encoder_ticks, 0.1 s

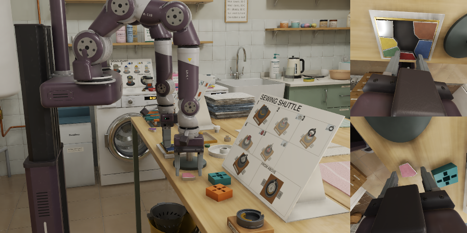R joints 16 42 48 90 -11 1 -84, 348 -272 27, -1 0 -100, 98 -19 -1, 63. L joints -34 41 42 95 0 2 30, 321 16 48, 0 0 -100, -6 -100 0, 46. Torso joints 873. Base. Camera 109 -1363 461, 17 96 -22, 98 -18 -2
2230,2522,2593,3076,1923,2054,1095,63,1666,2514,2527,3126,2045,2070,2391,46,873,0,0,2048

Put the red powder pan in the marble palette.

2232,2523,2600,3066,1922,2055,1096,63,1664,2512,2538,3118,2044,2068,2393,36,870,0,0,2048
